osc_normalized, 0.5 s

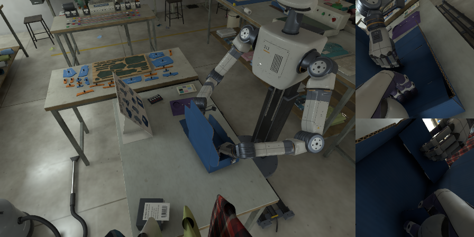R 553 -46 809, 31 -8 -95, 23 97 0, 0, tips 23 45 122, 20 56 125, 3 45 121, -12 46 119, -23 51 108. L 512 168 843, 0 -1 -100, 1 100 -1, 55, tips 15 -12 124, 21 -82 125, 4 -82 125, -12 -82 122, -28 -84 109. Base. Camera 1050 594 1799, -35 -61 -71, -85 52 -4

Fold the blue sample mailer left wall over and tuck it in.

[0.000, 0.000, 0.000, 0.000, 0.000, 0.000, 1.00, 0.000, 0.000, 0.000, 0.000, 0.000, 0.000, 0.000, 0.000, 0.000, 0.000, 0.000, 0.000, 0.000, 0.000, 0.000, 0.009, -0.025, -0.101, 0.003, 0.011, -0.182, 0.12, 0.000, -0.037, 0.000, 0.000, 0.013, 0.000, -0.002, -0.005, -0.003, 0.000, 0.019, 0.000, 0.000, 0.027, 0.000, 0.000, 0.000, 0.000]
